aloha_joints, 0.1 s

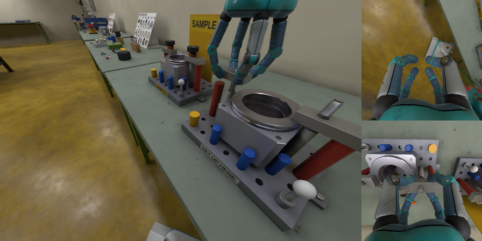R joints 90 25 -74 97 91 -88 81, 394 0 957, 0 1 -100, 99 15 0, 34, tips 0 -24 122, 24 0 123, 0 23 122, -23 0 122. L joints 67 111 -46 120 -64 97 4, 314 444 1109, 0 0 -100, 88 -47 0, 24, tips 0 19 123, 19 0 123, 0 -19 123, -19 0 124. Torso joints 434. Base. Camera 157 26 1034, 71 23 -66, 31 -95 0
[1.177, 1.931, -0.804, 2.090, -1.111, 1.700, 0.074, 0.19, 0.000, 0.019, 0.123, 0.019, 0.000, 0.123, 0.000, -0.019, 0.123, -0.019, 0.000, 0.124, 1.578, 0.441, -1.291, 1.690, 1.587, -1.542, 1.405, 0.27, 0.000, -0.024, 0.122, 0.024, 0.000, 0.123, 0.000, 0.023, 0.122, -0.023, 0.000, 0.122, 0.434, 0.000, 0.000, 0.000]

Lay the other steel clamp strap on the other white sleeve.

[1.176, 1.930, -0.805, 2.088, -1.112, 1.700, 0.072, 0.20, 0.000, 0.019, 0.123, 0.019, 0.000, 0.123, 0.000, -0.019, 0.123, -0.019, 0.000, 0.123, 1.559, 0.431, -1.309, 1.686, 1.566, -1.527, 1.409, 0.15, 0.000, -0.010, 0.116, 0.001, -0.001, 0.112, 0.002, 0.001, 0.110, -0.002, -0.001, 0.112, 0.434, 0.000, 0.000, 0.000]
